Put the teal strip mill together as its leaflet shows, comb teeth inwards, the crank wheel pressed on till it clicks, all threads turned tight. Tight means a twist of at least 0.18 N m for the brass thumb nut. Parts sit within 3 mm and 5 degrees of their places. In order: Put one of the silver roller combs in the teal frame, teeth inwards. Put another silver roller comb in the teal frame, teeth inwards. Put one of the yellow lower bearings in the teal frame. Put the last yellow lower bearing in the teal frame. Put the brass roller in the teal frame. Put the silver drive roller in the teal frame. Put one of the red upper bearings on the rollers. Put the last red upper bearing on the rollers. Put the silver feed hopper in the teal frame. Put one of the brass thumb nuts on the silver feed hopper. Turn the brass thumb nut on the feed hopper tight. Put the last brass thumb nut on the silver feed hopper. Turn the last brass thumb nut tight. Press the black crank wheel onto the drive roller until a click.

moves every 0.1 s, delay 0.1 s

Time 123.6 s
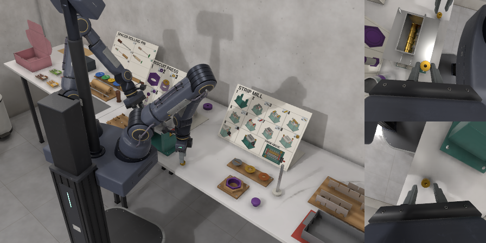C534 R501771573500600500522500597041e518644538 L452744622540588474446500416027e384628637

L498503500
L499499500
hold
hold
hold
hold
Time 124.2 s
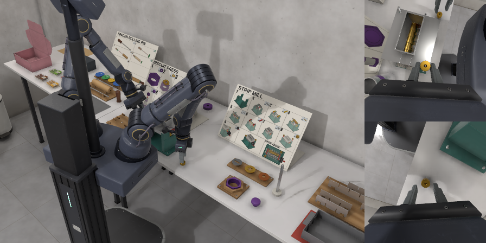C534 R501771573500600500522500597041e518644538 L452745622540588474446500416027e385628638

hold
L498499500500500500513
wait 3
L499500499
L499501499502500503500
L499500499504500506500
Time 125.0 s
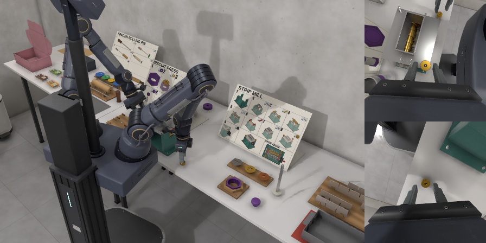C534 R501771573500600500522500597041e518644538 L452745622540588474446500416040e385628638

L499500498507500512500
L499501499510500517500
L500501500513500520500e534496449
L499500500513500520500
L498499500510500515500
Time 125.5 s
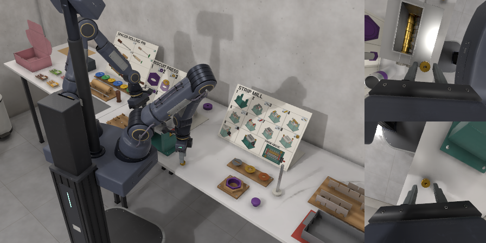C534 R501771573500600500522500597041e518644538 L452746622521597486446499416040e398625618

L498499501507500509460
L498500501504500505500
hold
hold
hold
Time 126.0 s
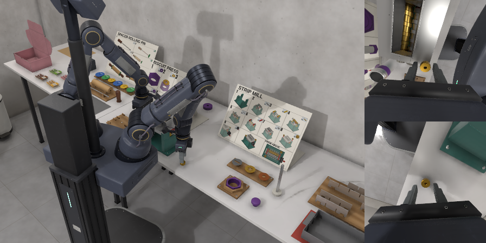C534 R501771573500600500522500597041e518644538 L452746622500600500446500416040e405626606

hold
hold
hold
L499499499500511500500
L499499499500523500500
L499499499500536500500
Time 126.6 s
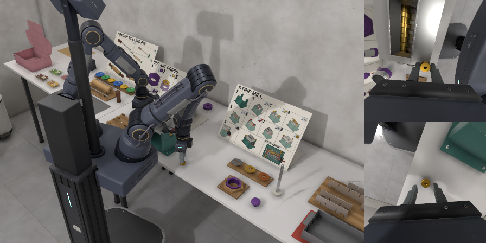C534 R501771573500600500522500597041e518644538 L452746622500600500437500423027e405626607

L499499499500547499500
L499499499500551499500
L499499499500552500500
L498499499500551500500
L498499499500553500500
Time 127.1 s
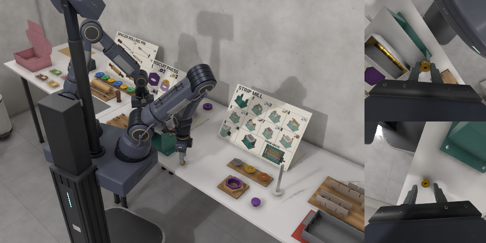C534 R501771573500600500522500597041e518644538 L452746623500600500400500502027e403626616

L498499499500552500500
L498499499500552500500
L498499499500551500500
L498499499500551500500
L497499499500552500500
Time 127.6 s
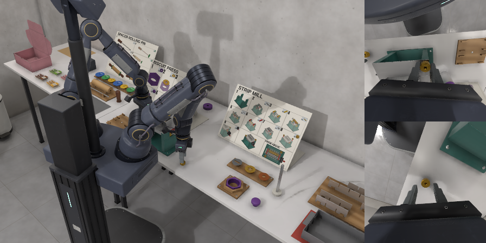C534 R501771573500600500522500597041e518644538 L452746622501600500447500585027e400628627

L497499500500551500500
L497499500500551501500
L497499500500552501500
L497499500500552500500
L498499500500551500500
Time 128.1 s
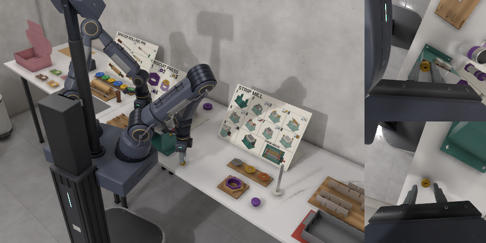C534 R501771573500600500522500597041e518644538 L452746622500600500541500591027e398632637

L498499501500553500500
L498499501501552500500
L498499501501551500500
L498499501501552500500
L498499501500551500500
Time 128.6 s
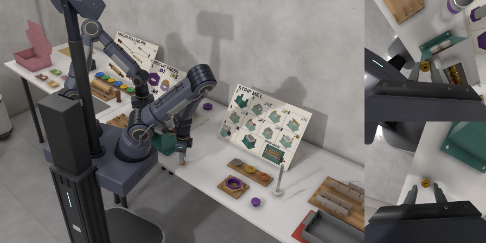C534 R501771573500600500522500597041e518644538 L452746622500600500599500515027e396637646

L499499501500552500500
L499499501501552499500
L499499501501551499500e498514518
L499499501500551500500
L499499501500551500500
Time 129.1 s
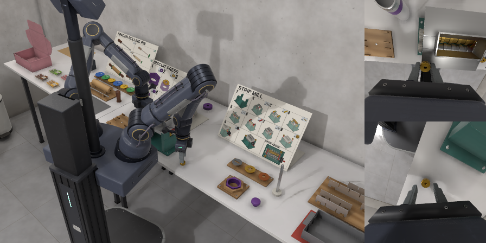C534 R501771573500600500522500597041e518644538 L452746622500600500567500425027e395644655

L499499500500552499500
L499499500500549499500
L499499500500529500500
L499499500500510500500
hold
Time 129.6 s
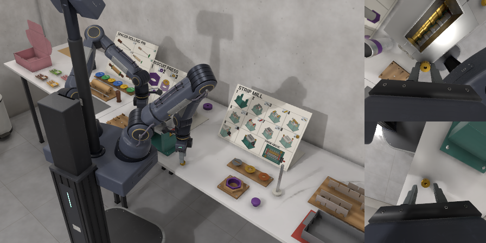C534 R501771573500600500522500597041e518644538 L452746622500600500497500400027e395650662

hold
L499499500500500500513
hold
hold
hold
hold
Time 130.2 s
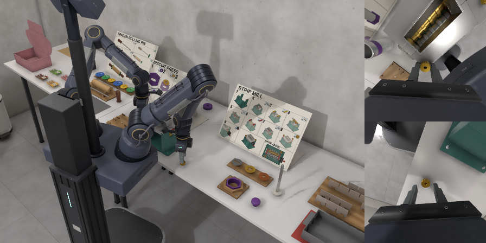C534 R501771573500600500522500597041e518644538 L452746623500600500496500400035e395651662

hold
L499500499500493500500
L499500499500483500500
L499500499500470500500
L498499500500458500500
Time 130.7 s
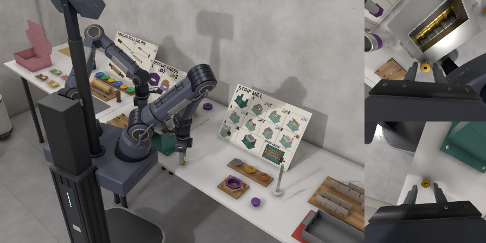C534 R501771573500600500522500597041e518644538 L452746622500600500515500401040e395649661

L498499500500451499500
L499499500500448500500
L499499500500448500500
L499500500500448500500
L498500499500447500500
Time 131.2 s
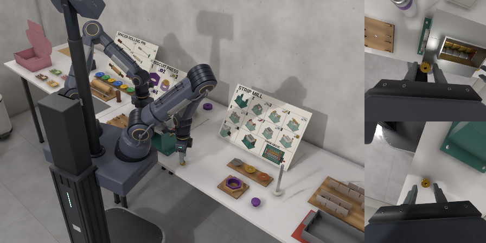C534 R501771573500600500522500597041e518644538 L452746623500600500589500454040e396642653

L499499499500447500500e501490487
L499499500500447500500
L499499500500447500500
L498499500500449500500
L498499499500448500500
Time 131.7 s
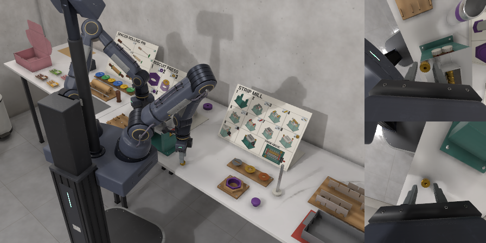C534 R501771573500600500522500597041e518644538 L452746623500600500587500550040e397636645

L498499499500447500500
L499500499500448500500
L499500500500448500500
L499499500500448500500
L499499500500449500500
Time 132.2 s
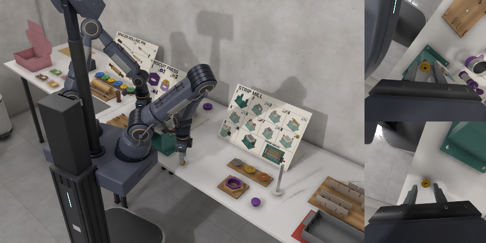C534 R501771573500600500522500597041e518644538 L452746623500600500504500600040e399631635

L499499499500448500500
L498499499500449500500
L498500500500448499500
L499500500500447499500
L499499499500448500500
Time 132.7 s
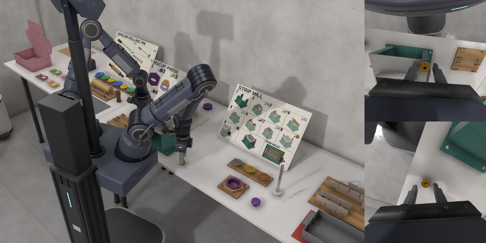C534 R501771573500600500522500597041e518644538 L452746623500600500418500558040e401628625

L499499499499448500500
L499500500500448500500
L499500500500460500500
L499499499500480500500
hold
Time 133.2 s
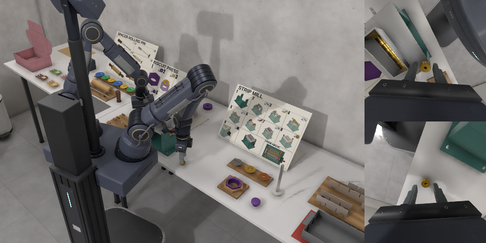C534 R501771573500600500522500597041e518644538 L452746622500600500403500476040e403626615

hold
L499500500500501499460
hold
hold
L498499499
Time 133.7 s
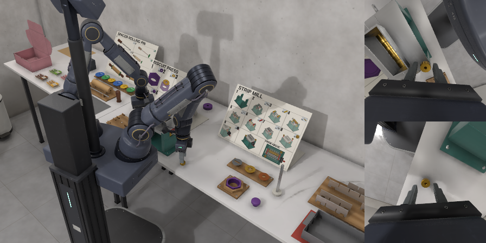C534 R501771573500600500522500597041e518644538 L452746622501600500403500475040e403626615

hold
hold
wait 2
L498499499500511500500
L498499499500524500500
L498499499500537500500
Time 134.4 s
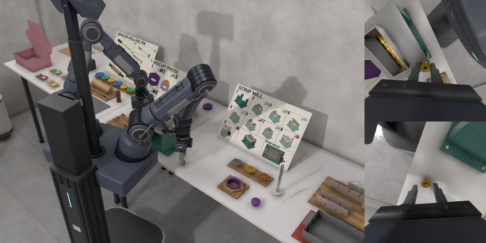C534 R501771573500600500522500597041e518644538 L452746622500600500403500477027e403626616

L498499499500547500500
L498499499500552500500
L498499499500554500500
L498499500500553500500
L498499500500553500500
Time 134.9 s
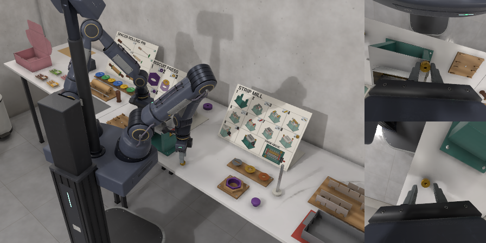C534 R501771573500600500522500597041e518644538 L452746622500600500422500562027e401627625

L498499500500552500500
L498499500500552500500
L498499500500552500500
L498499500500552500500
L498499500500553500500
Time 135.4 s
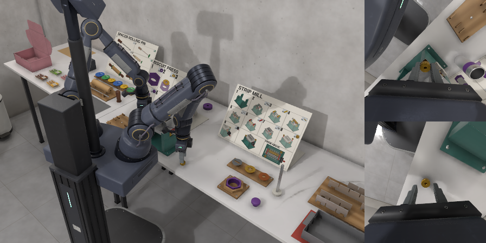C534 R501771573500600500522500597041e518644538 L452746622500600500510500599027e399631635

L498499500500551500500e496510520
L498499500500551500500
L498499500500553500500
L498499500500552499500
L498499500500553499500
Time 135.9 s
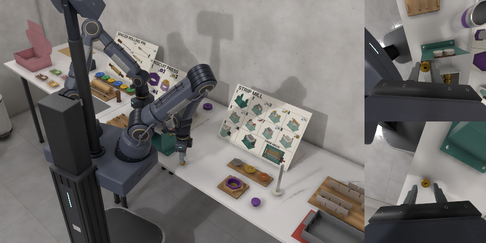C534 R501771573500600500522500597041e518644538 L452746622500600500589500546027e397636645

L498499500501552500500
L498499500501552500500
L498499500500552500500
L498499500500552500500
L499499500500552500500
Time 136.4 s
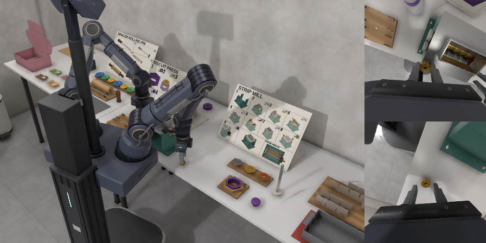C534 R501771573500600500522500597041e518644538 L452746622500600500586500449027e396642653

L499499500500551500500
L499499500500553500500
L499499500500548500500e498516515
L499499500500529500500
L499499500500510500500
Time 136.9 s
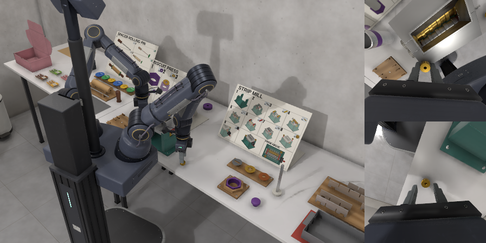C534 R501771573500600500522500597041e518644538 L452746622500600500506500400027e395650661

hold
hold
L499499500500500500514
hold
hold
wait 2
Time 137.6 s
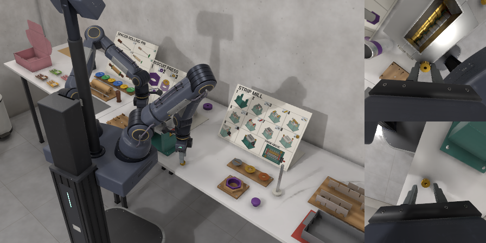C534 R501771573500600500522500597041e518644538 L452746623500600500496500400036e395651662

hold
L498499499500498500500
L498500499500488500500
L499500500500477500500
L499499500500464500500
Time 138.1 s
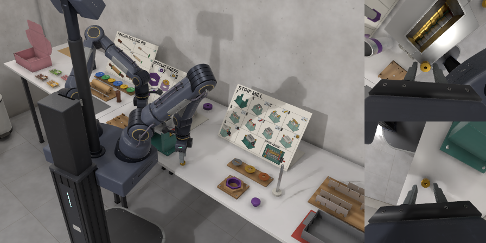C534 R501771573500600500522500597041e518644538 L452746623500600500504500400041e395650662

L499499500500453499500
L499499499500449499500
L498499499500448500500
L498500500500448500500
L499500500500448500500
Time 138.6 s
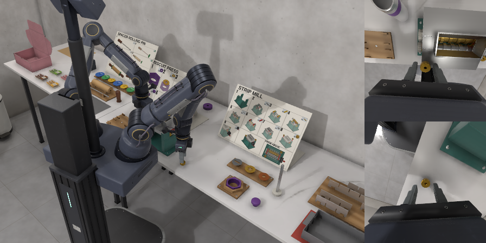C534 R501771573500600500522500597041e518644538 L452746622500600500578500437041e395643655

L499499499500448500500
L499499500500448500500
L498499500500447500500
L498499500500448500500e502492487
L499499499499447500500
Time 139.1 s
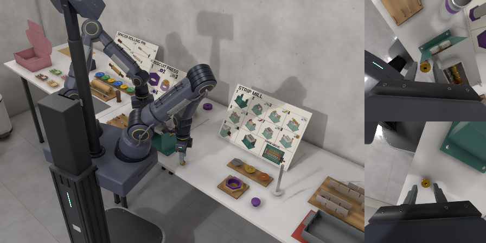C534 R501771573500600500522500597041e518644538 L452746623500600500595500531041e397636645

L499500499499447500500
L499499499500447500500
L498499499500447500500
L498500499500449500500
L499500500500448500500
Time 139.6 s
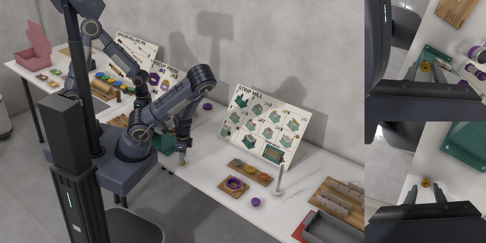C534 R501771573500600500522500597041e518644538 L452746622500600500524500597041e398632637

L499499500500447500500
L499499500500449500500
L499499499500449500500
L499499499500448500500
L499500500500448500500
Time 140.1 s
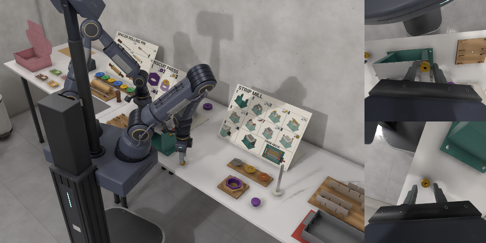C534 R501771573500600500522500597041e518644538 L452746622500600500439500579041e400628627

L499500500500448500500
L498499499500449500500
L498499499500452500500
L499500500500471499500
L499500500500489499500
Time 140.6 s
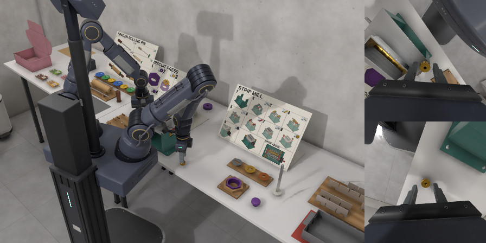C534 R501771573500600500522500597041e518644538 L452746622500600500401500485041e403626616

hold
L498499500500501500460
hold
hold
hold
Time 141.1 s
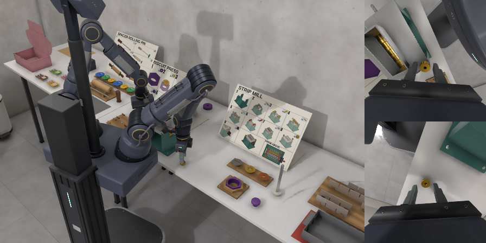C534 R501771573500600500522500597041e518644538 L452746622500600500403500476041e403626615

hold
hold
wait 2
L498499499500511500500
L498500499500524500500
L498500499500537500500
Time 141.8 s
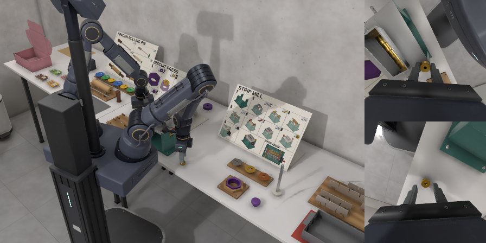C534 R501771573500600500522500597041e518644538 L452746622500600500402500482027e403626616

L498500499500547500500
L498500499500552500500
L498500499500552500500
L498500499500553500500
L498500500500553500500
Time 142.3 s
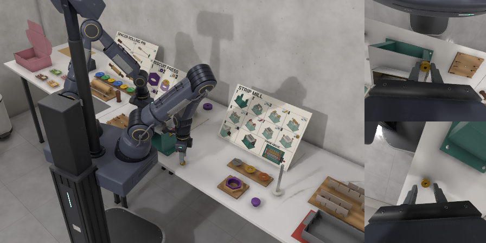C534 R501771573500600500522500597041e518644538 L452746622500600500422500562027e401628625

L498500500500553500500
L498500500500552500500
L498500500500553500500
L498500500500553500500
L498500500500553500500e496509521
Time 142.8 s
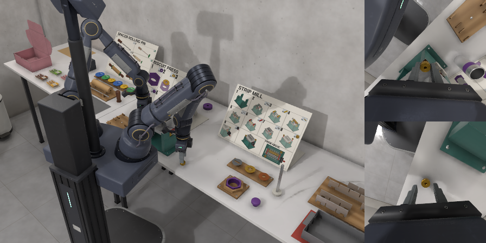C534 R501771573500600500522500597041e518644538 L452746622500600500510500599027e399631635

L498500500500553500500
L498500500500552500500
L498500500500552500500
L498500500500552500500
L498500500500553500500
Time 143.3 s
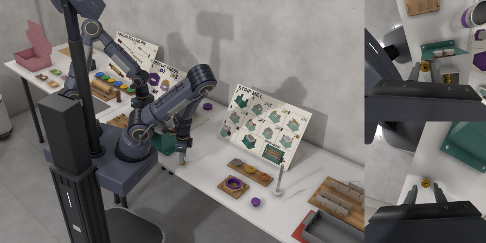C534 R501771573500600500522500597041e518644538 L452746622500600500584500554027e397636645

L498500500500552500500
L498500500500551500500
L498500500500552500500
L498500500500553500500
L499500500500553500500
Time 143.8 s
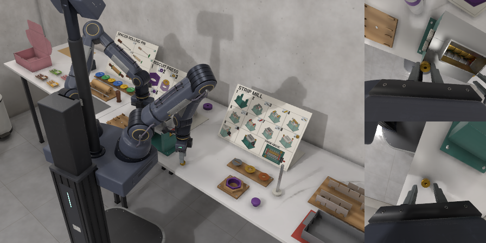C534 R501771573500600500522500597041e518644538 L452746622500600500586500450027e396642654

L499500500500553500500
L499500500500551500500e498517517
L499500500500548500500
L499499500500529499500
L499499500500510499500
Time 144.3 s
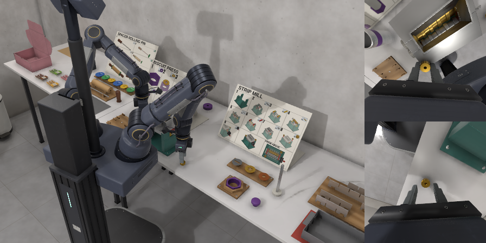C534 R501771573500600500522500597041e518644538 L452746622500600500506500400027e395651662

hold
hold
L499499500500499500513
hold
hold
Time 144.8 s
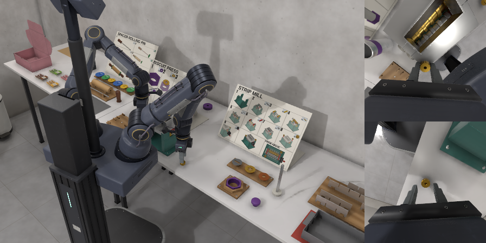C534 R501771573500600500522500597041e518644538 L452746622500600500497500400027e395651662

hold
hold
hold
hold
hold
L498500499500498500500
